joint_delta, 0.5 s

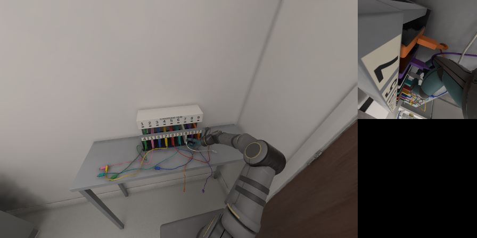R joints 56 50 42 94 32 52 73, 551 -13 917, 46 89 5, -7 9 -99, 2, tips 14 29 90, 15 48 91, 6 37 53. Torso joints 516. Base. Camera 24 140 1504, 79 -17 -59, -21 -98 0

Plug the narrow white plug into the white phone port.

R504497502506502497496498t503516491i504485490m500500500 B500500500
